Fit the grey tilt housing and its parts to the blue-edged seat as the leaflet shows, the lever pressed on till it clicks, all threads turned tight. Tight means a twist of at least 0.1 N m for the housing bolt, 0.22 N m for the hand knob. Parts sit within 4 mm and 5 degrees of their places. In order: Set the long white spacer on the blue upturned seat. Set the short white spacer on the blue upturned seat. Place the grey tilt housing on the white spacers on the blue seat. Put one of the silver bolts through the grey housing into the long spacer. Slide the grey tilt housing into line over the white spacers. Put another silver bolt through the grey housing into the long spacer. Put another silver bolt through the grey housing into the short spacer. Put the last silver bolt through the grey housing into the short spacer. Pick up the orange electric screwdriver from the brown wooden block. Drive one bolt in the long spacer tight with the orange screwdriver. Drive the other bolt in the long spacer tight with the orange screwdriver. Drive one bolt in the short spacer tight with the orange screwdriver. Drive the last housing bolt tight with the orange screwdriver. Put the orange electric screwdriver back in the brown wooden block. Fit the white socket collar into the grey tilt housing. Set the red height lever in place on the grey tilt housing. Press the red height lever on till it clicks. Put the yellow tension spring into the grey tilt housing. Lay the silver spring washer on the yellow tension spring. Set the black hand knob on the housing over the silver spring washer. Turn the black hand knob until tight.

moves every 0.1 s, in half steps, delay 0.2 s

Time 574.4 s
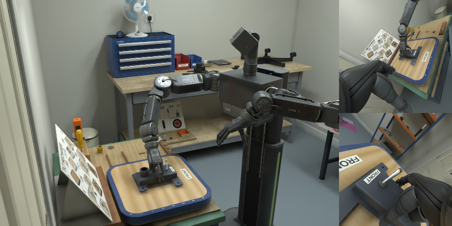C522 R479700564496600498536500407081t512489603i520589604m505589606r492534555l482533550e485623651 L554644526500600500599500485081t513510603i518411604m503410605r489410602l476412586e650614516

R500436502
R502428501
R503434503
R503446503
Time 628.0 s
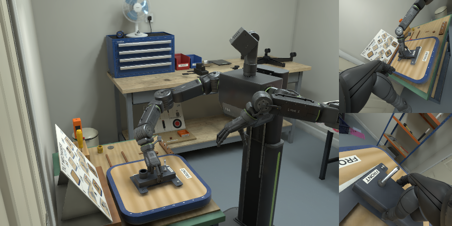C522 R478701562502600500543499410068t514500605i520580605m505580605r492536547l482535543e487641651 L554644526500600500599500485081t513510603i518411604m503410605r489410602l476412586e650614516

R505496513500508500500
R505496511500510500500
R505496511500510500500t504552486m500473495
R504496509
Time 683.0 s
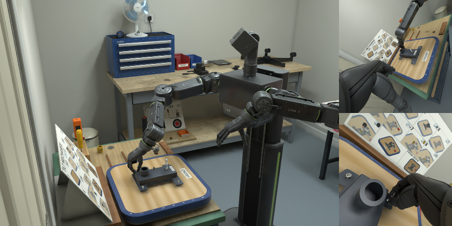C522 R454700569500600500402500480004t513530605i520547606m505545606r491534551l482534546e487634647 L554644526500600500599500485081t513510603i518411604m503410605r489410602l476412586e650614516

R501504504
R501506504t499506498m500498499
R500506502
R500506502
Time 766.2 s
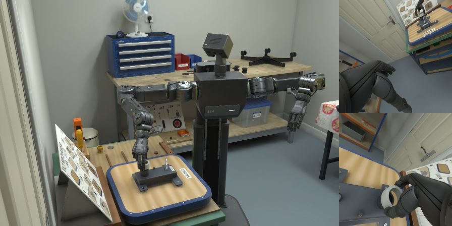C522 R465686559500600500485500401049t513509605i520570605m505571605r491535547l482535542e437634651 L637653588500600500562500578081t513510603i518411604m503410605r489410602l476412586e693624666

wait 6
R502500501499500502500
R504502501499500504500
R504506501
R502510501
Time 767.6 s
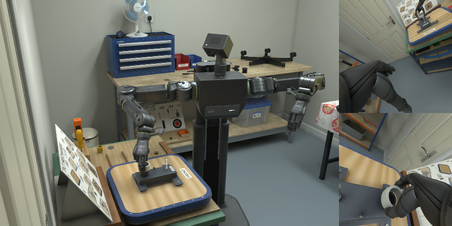C522 R465688559498600500485500401049t513509605i520570605m505571605r491535547l482535542e437635650 L637653588500600500562500578081t513510603i518411604m503410605r489410602l476412586e693624666

R500524502
R500526502
R500526502
R500526502
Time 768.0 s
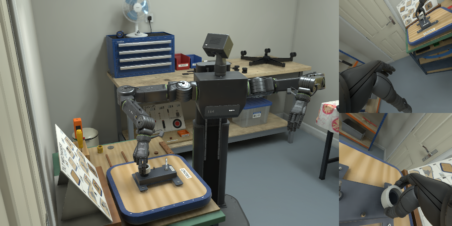C522 R465692559498600500485500401049t513509605i520570605m505571605r491535547l482535542e437635650 L637653588500600500562500578081t513510603i518411604m503410605r489410602l476412586e693624666

R499518502
hold
hold
hold
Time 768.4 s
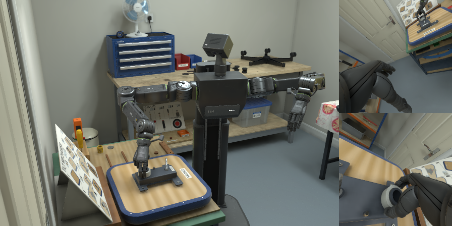C522 R465696559498600500485500401049t513509605i520570605m505571605r491535547l482535542e437636649 L637653588500600500562500579081t513510603i518411604m503410605r489410602l476412586e693624666

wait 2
Rt500512499i500494500m500494500r500501500
Rt500504500i500498500m500498500
Rt500499500i500501500m500501500r500499500
Rt500499500i500501500r500499500
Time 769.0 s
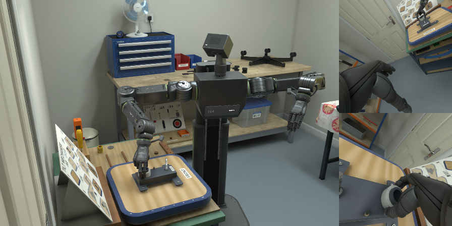C522 R465696559498600500485500401050t513508605i520571605m505571605r491536547l482535542e437636649 L637653588500600500562500579081t513510603i518411604m503410605r489410602l476412586e693624666

Rt500498500i500502500m500502500
Rt500498500i500503500m500502500
Rt500494500i500506500m500506500r500500501l500499501
Rm500505500r500499503l501498502
Rr500501504l500499503
Rm500501500r500499505l501499505
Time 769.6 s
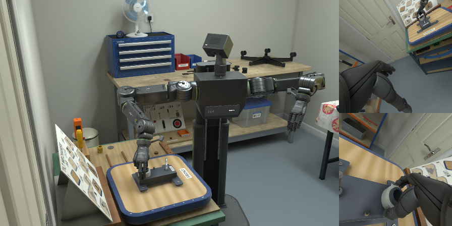C522 R465696559498600500485500401062t513503605i520577605m505577605r491535548l482534543e437636649 L637653588500600500562500578081t513510603i518411604m503410605r489410602l476412586e693624666

hold
Rr500500502l500500503
Rr500500502l500500501
Rl500500501
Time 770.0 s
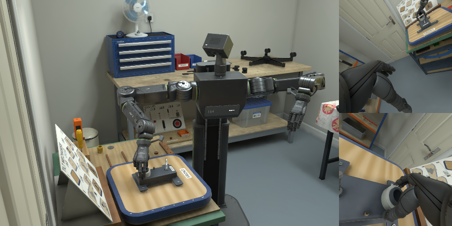C522 R465696559498600500485500401065t513501605i520578605m505578605r491534553l482534548e437636649 L637653588500600500562500578081t513510603i518411604m503410605r489410602l476412586e693624666

R500496502r500500502l500500501
R500490502
R500480502r500500501
R500464502
R502452501
R502452501
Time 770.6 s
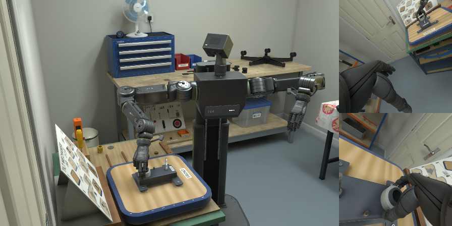C522 R465694559498600500485500401065t513501605i520578605m505578605r491534555l482534549e437635650 L637653588500600500562500578081t513510603i518411604m503410605r489410602l476412586e693624666

R500460502
R500476502
hold
hold
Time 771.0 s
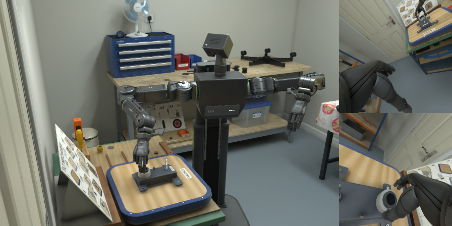C522 R465687559498600500485500401065t513501605i520578605m505578605r491534555l482534549e437634650 L637653588500600500562500578081t513510603i518411604m503410605r489410602l476412586e693624666

hold
R500498502 L500498502
R500490502e500492500 L500490502e500490498
R500474502e500476500 L500474502e500476498
R500454502e500460500 L500454502e500458498
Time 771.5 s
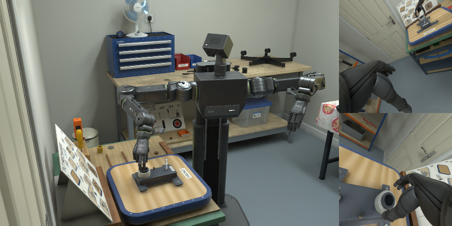C522 R465686559498600500485500401065t513501605i520578605m505578605r491534555l482534549e437634650 L637653588500600500562500579081t513510603i518411604m503410605r489410602l476412586e693624666

R499438504e500450500 L501438504e500446498
R501436504e500448500 L501436504e500444498
R500440502e500448500 L500440502e500446498
R500446502e500448498 L500446502e500448498
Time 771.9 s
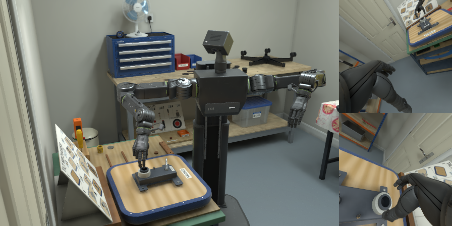C522 R465679559498600500485500401065t513501605i520578605m505578605r491534555l482534549e437627651 L637646588500600500562500578081t513510603i518411604m503410605r489410602l476412586e693616666

R500446502e500448498 L500448502e500448498
R500452502e500448498 L500454502e500450500
R500466502e501456498 L500468502e500458502
hold
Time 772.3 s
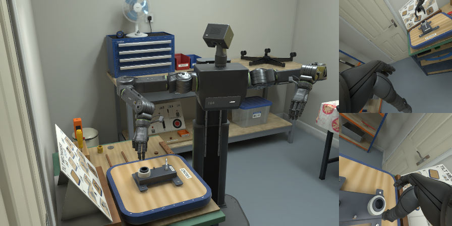C522 R465670559498600500485500401065t513501605i520578605m505578605r491534555l482534549e437619651 L637637588500600500562499578081t513510603i518411604m503410605r489410602l476412586e693608665

hold
hold
hold
hold
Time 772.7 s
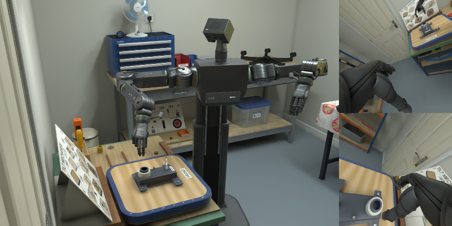C522 R465667559498600500485500401065t513501605i520578605m505578605r491534555l482534549e437615650 L637634587500600500562500579081t513510603i518411604m503410605r489410602l476412586e693605666

B500501498
B501505490
B502511477
B504518462
B505524448
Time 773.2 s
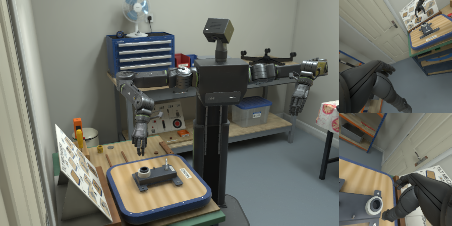C522 R464667561498600500483500401065t513501605i520578605m505578605r491534555l482534549e438615654 L636634586500600500563500577081t513510603i518411604m503410605r489410602l476412586e694605662

B506529437
B507532429
L501498504 B508534425
B508535424
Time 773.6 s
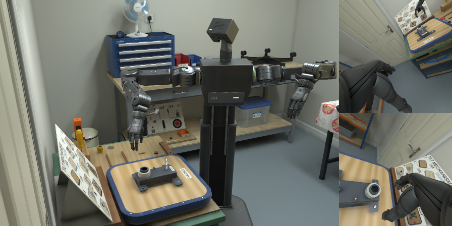C522 R456667576498600501468500405065t513501605i520578605m505578605r491534555l482534549e445615674 L630634575500600500575500567081t513510603i518411604m503410605r489410602l476412586e699605638

B508534426
B508531431
B506527440
B505522452
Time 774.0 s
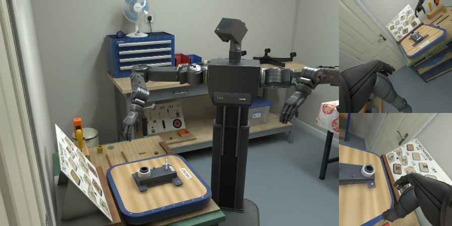C522 R449667600498600501449500414065t513501605i520578605m505578605r491534555l482534549e459615697 L619634561500600500587500549081t513510603i518411604m503410605r489410602l476412586e700605608

B503516465
B502509480
hold
hold
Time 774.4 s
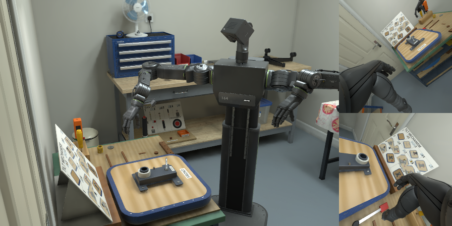C522 R447667614498600501438500422065t513501605i520578605m505578605r491534555l482534549e468615708 L611634553500600500593500537081t513510603i518411604m503410605r489410602l476412586e698605593

hold
hold
hold
hold
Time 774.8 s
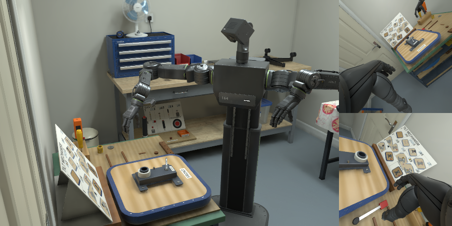C522 R447667615499600501438500422065t513501605i520578605m505578605r491534555l482534549e468615708 L610634553500600500593499537081t513510603i518411604m503410605r489410602l476412586e698605593

R499508502500492500500t500504500i500495500m500495500l501499501
R492522502500484500500t500510500i500489500m500489500
R484546504500468500500t500511500i500488500m500488500
R476566504500454498500t500510500i500488500m500488500
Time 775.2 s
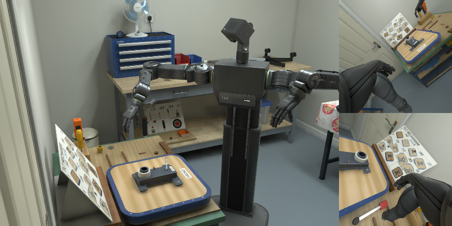C522 R447668615498600501439500421061t513502605i520576605m505575605r491534555l482533550e468615708 L610634553500600500593500537081t513510603i518411604m503410605r489410602l476412586e698605593

R470584503500440498500t500510500i500488500m500488500
R466594504500434498500t500510500i500490500m500495500
R462600505498430500500t500510500i500495500m500494500
R460600506498428500500t500501499m500497499
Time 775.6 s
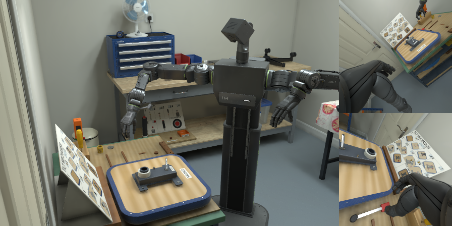C522 R443679615500600502462501408033t513515605i520560605m505560606r492534555l482533550e468617706 L610634553500600500593500537081t513510603i518411604m503410605r489410602l476412586e698605593

R458600504498428500500t500506498i499495499m500493498r500500499l500500499
R462598503498430500500t500501500i499499500m500499500r500500501l500501500
R469594501496438501500t500507499i499497499m500498499r500500499l500500499
R475584500496448501500t500510498i499497499m500497499r500500498l500500498
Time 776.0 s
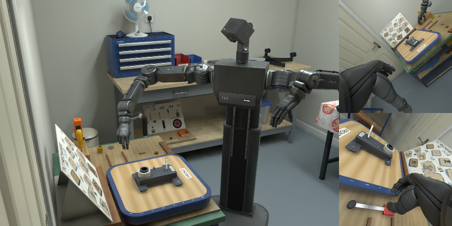C522 R436696616500600502501502400021t513522604i520555605m505555604r492534555l482533550e466624697 L610634553500600500593500537081t513510603i518411604m503410605r489410602l476412586e698605593

R484566502498464500500t499500500i501500500m500500501r501500500l500499500
R492546502499478502500i501502501m500502501r500500501l500500501
R499526502
Rt500497501
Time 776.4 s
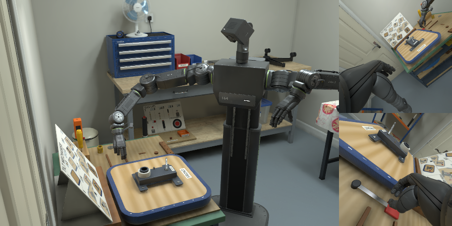C522 R432709615501600500528500404014t513528603i520553605m505554605r492534554l482532549e466633687 L610634553500600500593500537081t513510603i518411604m503410605r489410602l476412586e698605593

R500502502
hold
hold
hold
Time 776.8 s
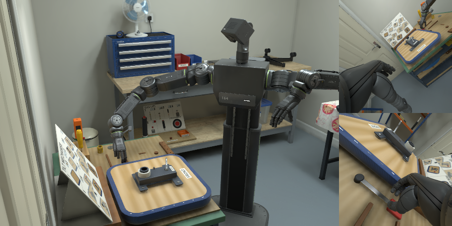C522 R432712615500600500531500405020t512523605i520555605m505556605r492534555l482533550e466634686 L610634553500600500593500537081t513510603i518411604m503410605r489410602l476412586e698605593

hold
R502504500
R502510500
R502522500
R502532500
R502536500
R500536500
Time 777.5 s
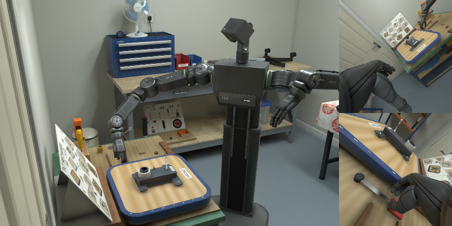C522 R432714615500600500531500405020t512523605i520555605m505556605r492534555l482533550e467636684 L610634553500600500593500537081t513510603i518411604m503410605r489410602l476412586e698605593

R503532497502498500500
R501520498
Rm500502501
R504504499m500503501
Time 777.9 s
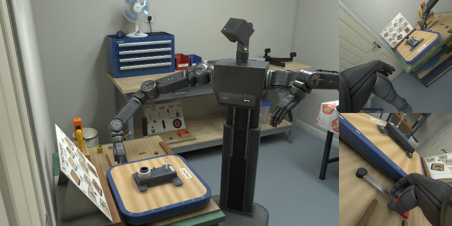C522 R432719615500600500531500405019t512523605i520555605m505554605r492534555l482533550e468639681 L610634553500600500593500537081t513510603i518411604m503410605r489410602l476412586e698605593

hold
Rm500503501
Rm500504501
hold
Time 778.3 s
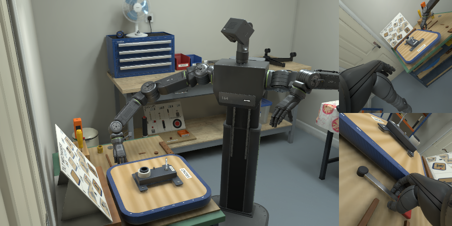C522 R432720615500600500531500405020t512523605i520555605m505555606r492534555l482533550e468640681 L610634553500600500593500537081t513510603i518411604m503410605r489410602l476412586e698605593

hold
Rt500505500i500495500m500495500
hold
Rt500505500i500494500m500494500
Rt500505500i500494500m500494500
Rt500501500i500494500m500494500
Rt500502499i499498499m500498499
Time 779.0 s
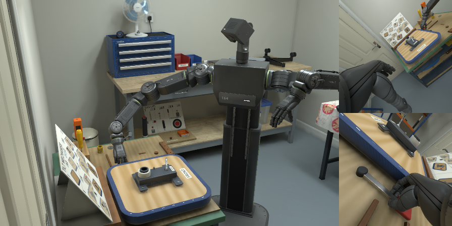C522 R432720615500600500532500405011t512527605i520550606m505550606r492534555l482533550e468640681 L610634553500600500593500537081t513510603i518411604m503410605r489410602l476412586e698605593

Rt501509497i499497498m500497497r500500499l500500499
Rt502516495i498496498m500495497r500500497l501500498
Rt502518494i499494498m500493497
Rt502516495m499493497l501500498
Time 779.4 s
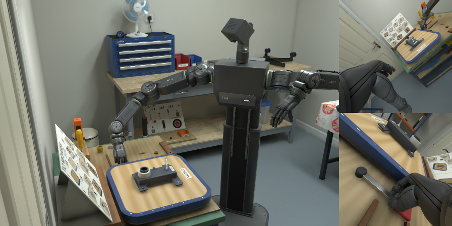C522 R432720615500600500532500405009t513527605i520548605m505548605r492534555l482533550e468640681 L610634553500600500593500537081t513510603i518411604m503410605r489410602l476412586e698605593

Rt501515495i499492497m499492496r500500498l501500498
Rr500500498
R500494502r500500498l500500498
R500488502e496488499
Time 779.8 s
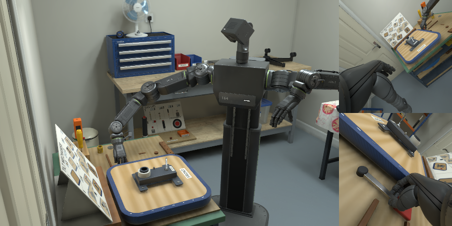C522 R432720615500600500532500405008t513529604i520549605m505548605r492534552l483533547e468640681 L610634553500600500593500537081t513510603i518411604m503410605r489410602l476412586e698605593

R502474501500502500500r500500498l500500498
R502454501500504500500
R506428499498512499500
R512404497496522499500r500501498l500501499
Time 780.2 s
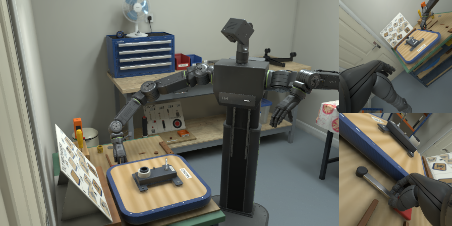C522 R432718615500600500531500405007t513528605i520548605m505548605r492534550l482533545e467637682 L610634553500600500593499537081t513510603i518411604m503410605r489410602l476412586e698605593

R517386496496538499500
R526376496494552499500
R531374492494564499500
R536376489492570500500
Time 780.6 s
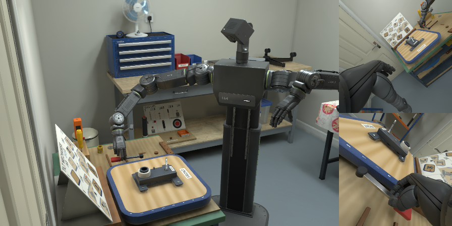C522 R433704614500600499518499402007t513528605i520548605m505548605r492534548l482534544e466626693 L610634553500600500593499537081t513510603i518411604m503410605r489410602l476412586e698605593

R543386483492574500500r500501499l500501499
R548400478492574500500
R553426471494574499500
R559454463498576499500
